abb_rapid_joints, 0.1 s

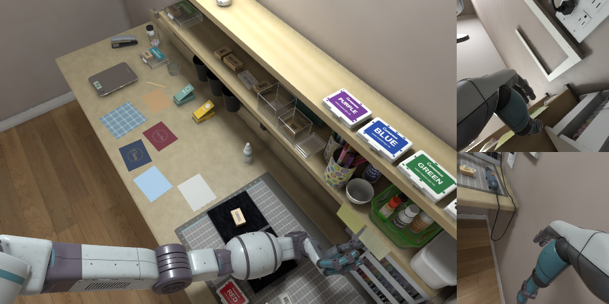R joints -11 17 -20 143 -8 -84 26, 360 -126 76, 0 0 -100, 100 0 0, 119, tips 21 -14 152, 30 130 154, 6 130 155. L joints 47 14 25 36 -32 91 -24, 830 468 282, 71 19 68, 32 78 -55, 53, tips 21 -21 153, 30 -94 155, 6 -95 154. Torso joints 557. Camera 552 147 1173, -12 55 -83, 98 19 -2
T_ROB_R: MoveAbsJ [-10.7,17.5,-20.2,143.0,-8.0,-84.4,26.1], vmax, fine, tool0;
T_ROB_R: g_MoveTo 119.0;
T_ROB_R: Set_thumb [21.3,-13.5,151.9];
T_ROB_R: Set_index [30.0,129.6,153.6];
T_ROB_R: Set_middle [5.7,130.3,154.5];
T_ROB_L: MoveAbsJ [47.0,14.1,24.6,36.3,-31.5,91.4,-23.6], vmax, fine, tool0;
T_ROB_L: g_MoveTo 52.6;
T_ROB_L: Set_thumb [21.4,-21.3,153.3];
T_ROB_L: Set_index [30.0,-94.1,154.7];
T_ROB_L: Set_middle [5.8,-94.6,154.1];
Set_torso [556.7];

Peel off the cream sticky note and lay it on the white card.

T_ROB_R: MoveAbsJ [-10.6,17.5,-20.2,143.0,-8.0,-84.5,26.1], vmax, fine, tool0;
T_ROB_L: MoveAbsJ [46.7,14.0,24.6,37.0,-31.6,90.7,-23.2], vmax, fine, tool0;
T_ROB_L: g_MoveTo 52.4;
T_ROB_L: Set_thumb [21.3,-21.6,153.3];
T_ROB_L: Set_index [30.0,-94.6,155.1];
